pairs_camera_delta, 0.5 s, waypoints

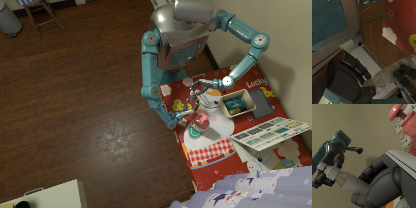R 249 -35 1335, 29 -94 18, 93 23 -30, 25, tips 14 25 125, 20 65 126, 4 66 125. L 244 -75 1285, -74 64 20, 49 72 -48, 16, tips 15 -30 124, 21 -61 127, 4 -61 125. Base. Camera 2061, 3 -38 -93

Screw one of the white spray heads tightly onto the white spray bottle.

R: position x=+0 y=+0 z=+0 rotation rx=+0.0 ry=-0.1 rz=-0.1 grip=-15 thumb thumb_x=+5 thumb_y=+20 thumb_z=-6 index index_x=+0 index_y=-14 index_z=-5 middle middle_x=+0 middle_y=-5 middle_z=-2 | L: position x=+0 y=+0 z=+1 rotation rx=+0.0 ry=+0.2 rz=+0.1 grip=+9 thumb thumb_x=+0 thumb_y=+7 thumb_z=+0 index index_x=+0 index_y=-8 index_z=+0 middle middle_x=+0 middle_y=-7 middle_z=+0 | base forward=+0 left=+0 turn_left=+0.0
